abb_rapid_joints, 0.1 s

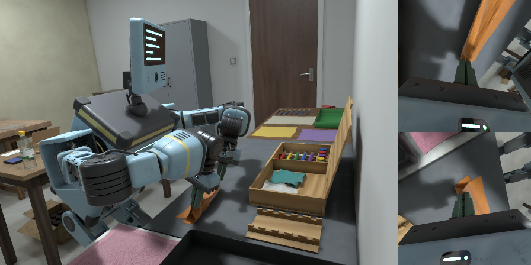R joints 134 32 -94 108 -67 93 0, 425 -115 65, -29 -1 -96, -93 25 28, 3. L joints 129 29 -89 107 -70 95 2, 425 93 65, -28 0 -96, -94 -22 27, 2. Torso joints 274. Base. Camera 821 -790 495, -45 86 -25, 89 45 -9
T_ROB_R: MoveAbsJ [133.7,32.0,-94.2,108.1,-66.9,92.8,0.3], vmax, fine, tool0;
T_ROB_R: g_MoveTo 2.7;
T_ROB_L: MoveAbsJ [129.5,29.1,-88.9,107.1,-69.6,95.1,1.9], vmax, fine, tool0;
T_ROB_L: g_MoveTo 2.3;
Set_torso [273.6];
Set_base [0.0,0.0,0.0];

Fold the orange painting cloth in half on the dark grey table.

T_ROB_R: MoveAbsJ [132.5,30.7,-94.5,104.0,-66.7,93.9,-2.5], vmax, fine, tool0;
T_ROB_R: g_MoveTo 4.7;
T_ROB_L: MoveAbsJ [128.4,28.0,-89.3,102.9,-69.5,96.0,-1.1], vmax, fine, tool0;
T_ROB_L: g_MoveTo 3.9;
Set_base [0.0,0.2,0.0];
